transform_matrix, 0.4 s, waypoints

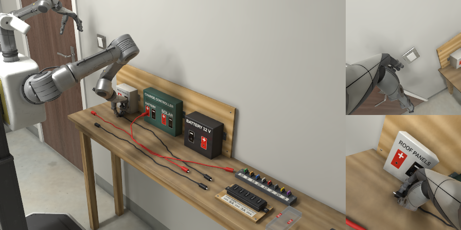R 579 -39 876, 3 5 -100, 100 3 3, 10, tips 16 38 134, 26 64 136, 8 65 135, -11 44 65. L 552 353 1277, 0 0 -100, -100 0 0, 104, tips 9 10 133, 25 -112 135, 6 -113 135, -11 -113 131. Base. Camera -543 -1644 1859, 62 64 -45, 73 -69 1
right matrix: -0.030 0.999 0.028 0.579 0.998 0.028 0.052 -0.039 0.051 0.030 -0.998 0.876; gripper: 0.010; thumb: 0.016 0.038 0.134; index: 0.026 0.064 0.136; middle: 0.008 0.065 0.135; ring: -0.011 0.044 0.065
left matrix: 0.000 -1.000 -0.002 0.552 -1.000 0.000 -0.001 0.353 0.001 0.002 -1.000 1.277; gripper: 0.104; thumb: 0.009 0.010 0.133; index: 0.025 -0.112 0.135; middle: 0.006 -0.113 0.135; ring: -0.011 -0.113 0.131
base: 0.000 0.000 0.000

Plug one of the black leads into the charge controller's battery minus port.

right matrix: 0.038 0.999 0.031 0.577 0.998 -0.040 0.049 -0.051 0.050 0.029 -0.998 0.909; gripper: 0.000; thumb: 0.019 0.063 0.123; index: 0.023 0.049 0.130; middle: 0.006 0.053 0.130; ring: -0.011 0.046 0.061
